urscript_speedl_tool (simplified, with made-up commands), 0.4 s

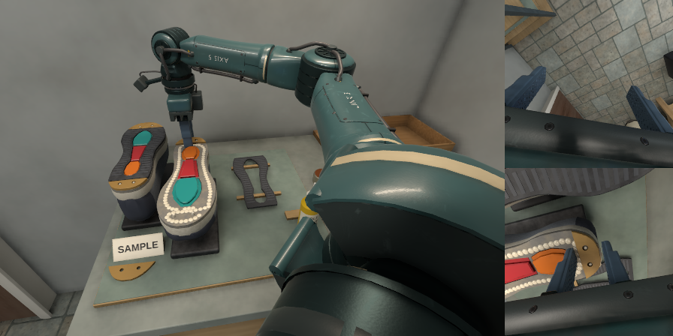R -158 311 535, 0 100 0, -14 0 99, 35. L -508 179 -84, 0 100 0, -56 0 -83, 110. Base. Head -56 37. Camera 470, 0 60 80, 100 0 0

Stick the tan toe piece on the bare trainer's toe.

right: speedl(in_tool([0.009, -0.023, -0.070, 0.02, 0.00, 0.00]), a=5)
right: rq_move(151)
left: speedl(in_tool([0.000, 0.000, 0.000, 0.00, 0.00, 0.00]), a=5)
left: rq_move(0)
set_base([0.000, 0.000, 0.000])
set_head([0.00, 0.00])
